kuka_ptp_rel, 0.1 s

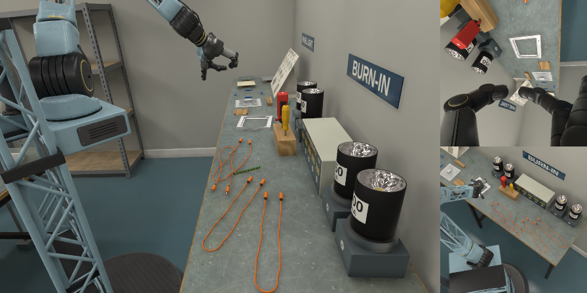R joints -56 29 -68 134 -58 -28 -41, 699 -22 331, 71 -2 -70, -22 94 -25, 17, tips 0 -21 158, 30 125 156, 0 19 160, -30 125 156. Torso joints 574. Base. Camera -148 -926 547, 58 69 -43, 74 -67 -8

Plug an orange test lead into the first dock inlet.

PTP_REL {A1 1.02, A2 -0.34, A3 0.96, A4 -0.03, A5 -1.39, A6 0.59, A7 1.36}
GRIP(16.5)
